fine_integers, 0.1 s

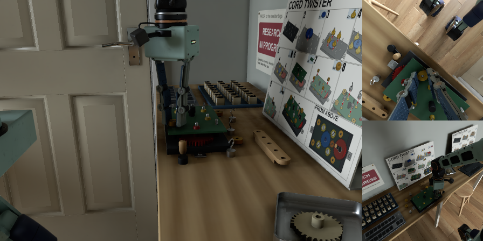R 433 47 65, 0 1 -100, -83 55 1, 22. Base. Camera 401 -610 261, 7 95 -30, 100 -8 -2
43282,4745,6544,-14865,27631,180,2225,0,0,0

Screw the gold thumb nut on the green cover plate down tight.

43340,4648,6556,-13086,28569,70,1344,0,-1,-1
